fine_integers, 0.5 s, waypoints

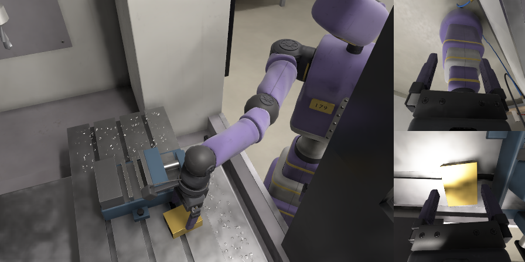R 537 -246 512, 20 -15 -97, -60 -80 0, 68. L 273 51 362, 0 0 -100, 0 -100 0, 68. Camera 861 -51 1210, -61 -29 -74, -44 90 0
53741,-24593,51153,28858,-9572,3717,6754,27253,5069,36229,-31402,-2,33,6800

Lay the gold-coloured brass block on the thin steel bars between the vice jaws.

53666,-24592,47465,28797,-9539,3768,6754,27260,5091,36229,-31389,-1,39,6800
